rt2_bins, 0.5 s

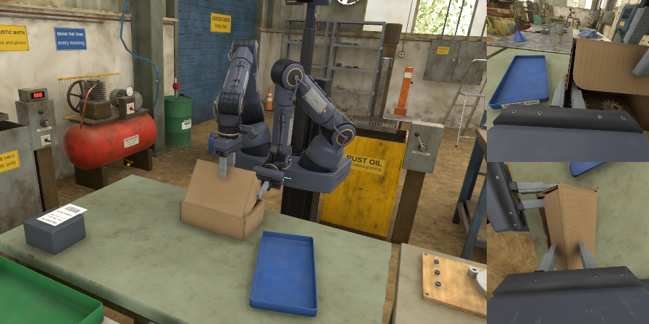R 510 -12 183, 0 0 -100, 99 12 0, 44. L 478 85 120, 95 13 -27, 14 -99 1, 12. Base. Camera 1407 586 612, -81 -48 -34, -53 85 6

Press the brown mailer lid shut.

0 128 128 128 128 128 128 158 98 135 131 129 131 123 227 128 128 128
